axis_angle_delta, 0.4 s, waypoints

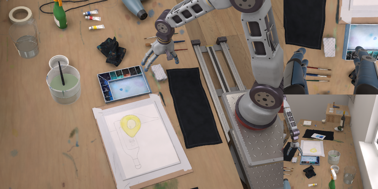R 652 -305 98, 0 0 -100, 99 14 0, 126, tips 18 -74 147, 18 74 147, -18 74 147, -18 -74 147. Camera 1007 656 1355, -16 -53 -83, -98 20 6

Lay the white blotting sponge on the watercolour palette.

position: -0.1 -0.1 -1.3; gripper: 11.7; thumb: 0.0 0.9 0.0; index: 0.0 -0.8 0.0; middle: 0.0 -0.9 0.0; ring: 0.0 0.9 0.0
